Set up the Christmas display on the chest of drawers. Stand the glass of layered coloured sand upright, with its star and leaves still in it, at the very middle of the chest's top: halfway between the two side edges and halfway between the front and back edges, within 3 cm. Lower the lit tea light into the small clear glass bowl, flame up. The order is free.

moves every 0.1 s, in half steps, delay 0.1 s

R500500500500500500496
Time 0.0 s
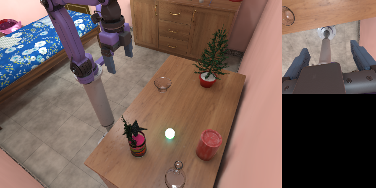C547 R476595373500600500448500415094e421550411

R507506495500502500500
R517518485500504500488
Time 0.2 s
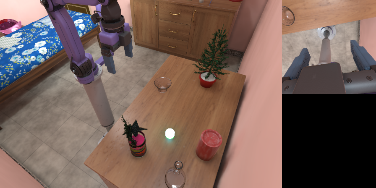C547 R477596373500600500447500415082e421550410

R532534474500506500500
R548548463500508500490
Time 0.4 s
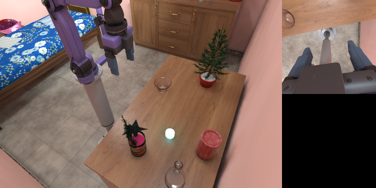C547 R480599370500600500446500416082e425550408

R558556455500510500500
R563560450500512500491
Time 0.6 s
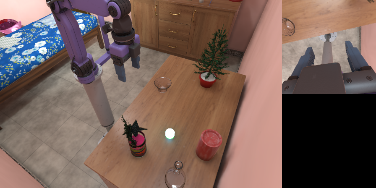C547 R488607364499600500441500419063e432550404

R564564448500512500500
R564564448498512500490
